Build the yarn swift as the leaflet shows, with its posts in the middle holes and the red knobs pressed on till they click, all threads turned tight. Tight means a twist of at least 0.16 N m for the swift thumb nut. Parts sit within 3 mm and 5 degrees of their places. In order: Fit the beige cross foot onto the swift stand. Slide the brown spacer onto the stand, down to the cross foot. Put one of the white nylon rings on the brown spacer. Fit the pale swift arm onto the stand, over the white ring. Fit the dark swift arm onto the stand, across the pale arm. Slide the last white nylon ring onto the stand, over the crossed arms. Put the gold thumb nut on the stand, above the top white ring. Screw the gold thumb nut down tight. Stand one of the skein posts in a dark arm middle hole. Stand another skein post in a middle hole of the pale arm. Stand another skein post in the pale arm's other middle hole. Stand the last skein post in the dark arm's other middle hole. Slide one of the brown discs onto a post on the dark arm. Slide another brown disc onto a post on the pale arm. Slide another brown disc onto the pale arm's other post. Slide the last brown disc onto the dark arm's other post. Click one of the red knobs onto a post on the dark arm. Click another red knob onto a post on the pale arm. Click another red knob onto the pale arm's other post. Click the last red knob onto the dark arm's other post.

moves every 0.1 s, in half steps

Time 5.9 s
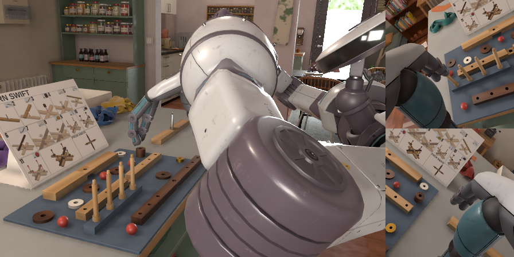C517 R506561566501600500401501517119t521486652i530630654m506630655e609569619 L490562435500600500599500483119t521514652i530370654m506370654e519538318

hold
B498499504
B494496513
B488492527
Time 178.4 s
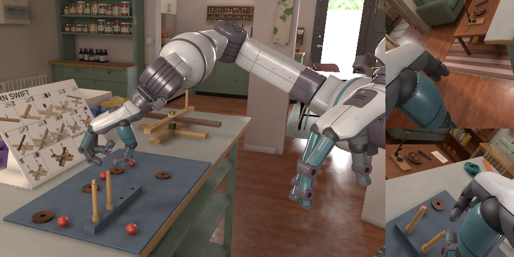C517 R451587447492600499401492491008t524538633i526579635m508554593e530515555 L560562379500600500590500545119t521514652i530370654m506370654e653538302

hold
hold
R502518501
R502534501
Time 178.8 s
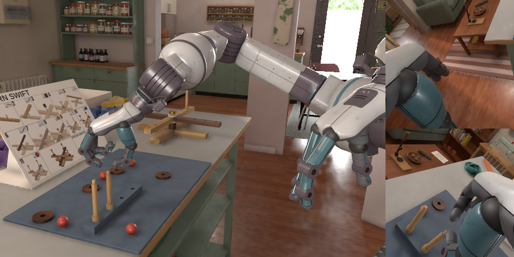C517 R452589447492600499401492491008t524538633i526579635m508554593e530515555 L560562379500600500590500545119t521514652i530370654m506370654e653538302

R502548501
R500546500t500502500i500498500
R500540500t500505500i500495500
R500528500
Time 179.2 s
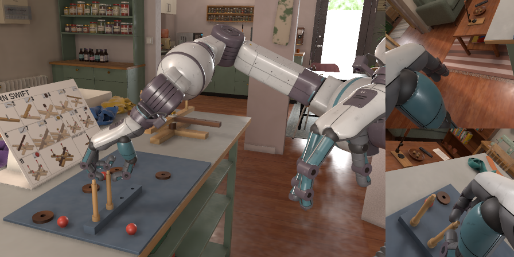C517 R452598447492600499401492491004t524541633i526576636m508554593e528518555 L560562379500600500590500545119t521514652i530370654m506370654e653538302

R502516501i501495500
Rt500502500i501495500
Rt500503500i501495500
Rt500499499i500499499
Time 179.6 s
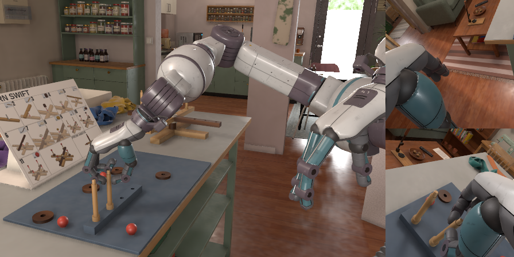C517 R452599447492600499401492491000t524543634i527571636m509554593e528519555 L560562379500600500590500545119t521514652i530370654m506370654e653538302

Rt500501498i500498498m500500498
Rt501504497i501496497m500499496
R500496500t501505498
R500482500t501506498i501495498m500500496
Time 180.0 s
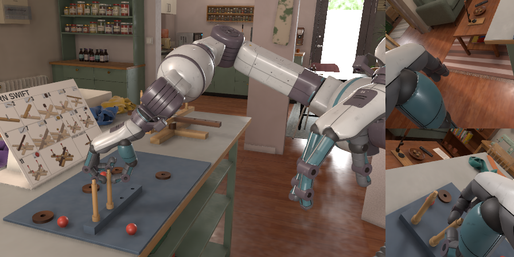C517 R452598447492600499401492491000t524543632i528571635m509554590e528519555 L560562379500600500590500545119t521514652i530370654m506370654e653538302

R501464503m500500496
R501448519m500500496e514492524
R504442543m500500496
R506450576m500500496
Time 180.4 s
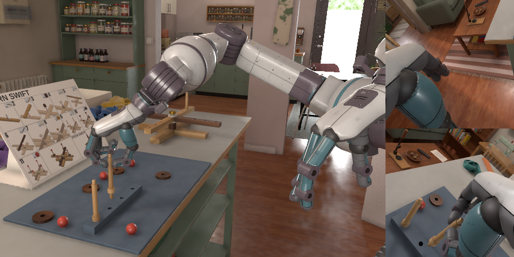C517 R452588453492600499401492491000t524544632i528571635m509554584e531517559 L560562379500600500590500545119t521514652i530370654m506370654e653538302

R509462601499502497500
R509478617499504497500i501495498m500500496
R510486619500504500500
R511490618502504501500e549550598
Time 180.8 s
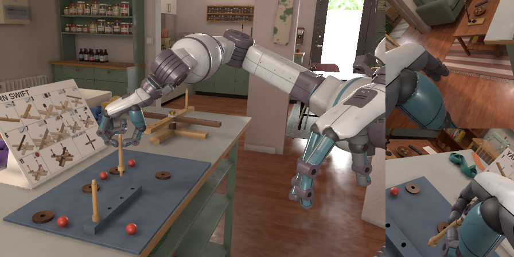C517 R454583476491600499401491493000t524544632i528570635m509554580e540522578 L560562379500600500590500545119t521514652i530370654m506370654e653538302

R509490617501504498500m500502498
R508490618501504498500
R508490618501506498500
R511488618
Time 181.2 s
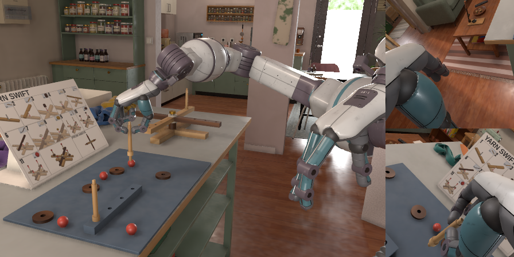C517 R456581500492600499400492496000t524544632i528570635m509556578e551534597 L560562379500600500590500545119t521514652i530370654m506370654e653538302

R509488617503504499500
R509490617503506499500
R509490617
R509490617500506500500
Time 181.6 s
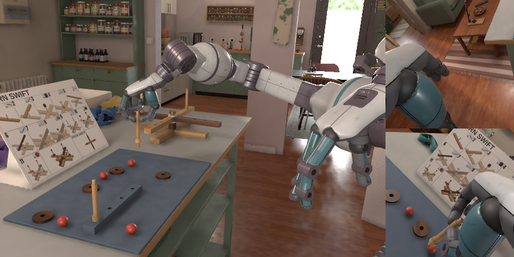C517 R458578524491600499400491499000t524544632i528570635m509556578e563550609 L560562379500600500590500545119t521514652i530370654m506370654e653538302

R508488618
R508488618503506499500
R510488619503506499500
R508488618503506499500
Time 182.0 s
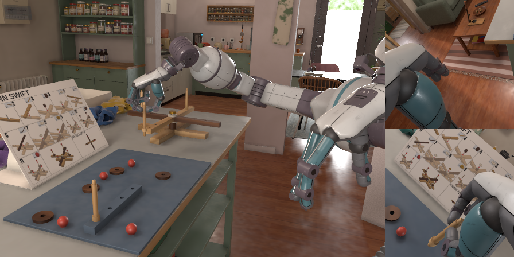C517 R460576549491600500400491503000t524544632i528570635m509556578e572568616 L560562379500600500590500545119t521514652i530370654m506370654e653538302

R508488618e534564514
R508488618503504499500
R510490619501506498500
R510488619501506498500
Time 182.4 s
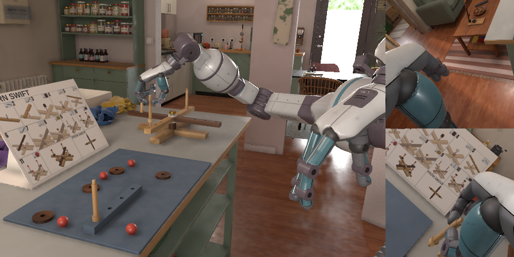C517 R462574573491600500401491506000t524544632i528570635m509556578e578581618 L560562379499600500590500545119t521514652i530370654m506370654e653538302

R508490618503504499500
R508498611
R507508600502502501500
R506522569
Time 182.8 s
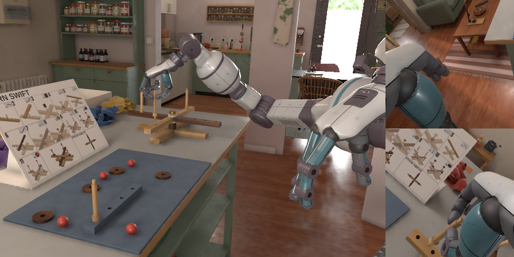C517 R464574594491600500401491507000t524544632i528570635m509556578e582590618 L560562379500600500590500545119t521514652i530370654m506370654e653538302

R502530538
R500522513503502499500
hold
hold
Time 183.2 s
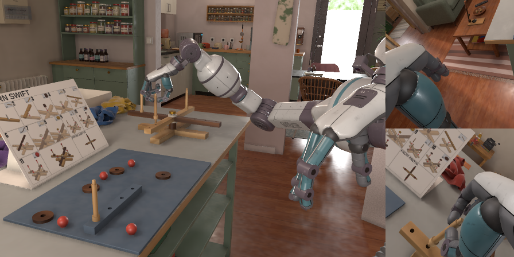C517 R464578597491600501401491508000t524544632i528570635m509556578e584594618 L560562379500600500590500545119t521514652i530370654m506370654e653538302

hold
hold
hold
R500502500
R500506500e505498503
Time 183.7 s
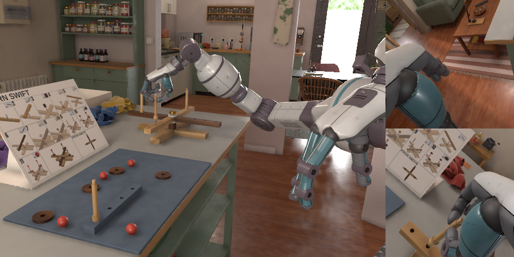C517 R464578597491600501401491508000t524544632i528570635m509556578e584594618 L560562379500600500590500545119t521514652i530370654m506370654e653538302

R502512501
R502512501t502505499i500495498
R499512502
R498512499
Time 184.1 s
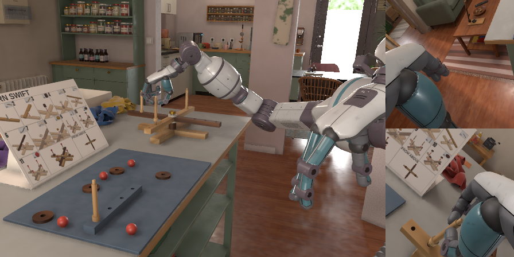C517 R464580598491600501401491508000t525544633i527570635m509556578e585594619 L560562379500600500590500545119t521514652i530370654m506370654e653538302

R500512500
R500512500
R500512500
R500512500
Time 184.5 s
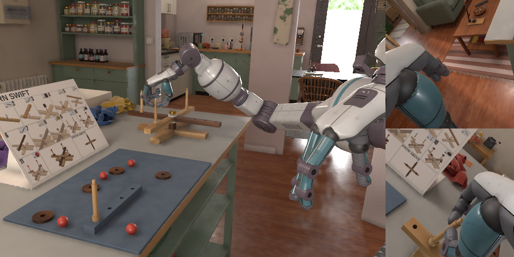C517 R464583597491600501401491508000t525544633i527570635m509556578e586596618 L560562379500600500590500545119t521514652i530370654m506370654e653538302

R500512500
R500510500
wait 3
Rt501503499i501497499
R500498500t501500500i500499500
